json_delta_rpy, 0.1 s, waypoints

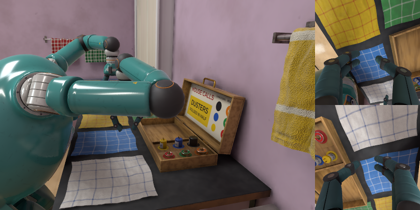R 329 -154 124, 0 0 -100, -91 42 0, 34, tips 0 -27 145, 12 24 146, -12 24 146. L 370 164 191, 0 0 -100, 82 -58 0, 36, tips 0 27 146, 12 -25 146, -12 -25 146. Base. Camera 80 -899 413, 44 86 -25, 89 -45 2

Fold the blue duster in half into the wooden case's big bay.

{"right": {"position": {"x": -6.3, "y": 8.6, "z": -1.0}, "rotation": {"roll": 0.1, "pitch": 0.1, "yaw": -1.3}, "grip": 0.25, "thumb": {"thumb_x": 0.0, "thumb_y": -0.8, "thumb_z": 0.1}, "index": {"index_x": 0.0, "index_y": 0.0, "index_z": 0.1}, "middle": {"middle_x": 0.0, "middle_y": 1.2, "middle_z": -0.8}}, "left": {"position": {"x": -7.1, "y": -5.1, "z": -11.1}, "rotation": {"roll": 0.0, "pitch": 0.5, "yaw": 4.2}, "grip": 0.29, "thumb": {"thumb_x": 0.0, "thumb_y": 0.4, "thumb_z": 0.4}, "index": {"index_x": 0.0, "index_y": -0.9, "index_z": -0.4}, "middle": {"middle_x": 0.0, "middle_y": -0.9, "middle_z": -0.4}}, "base": {"forward": 0.1, "left": -0.2, "turn_left": 0.0}}
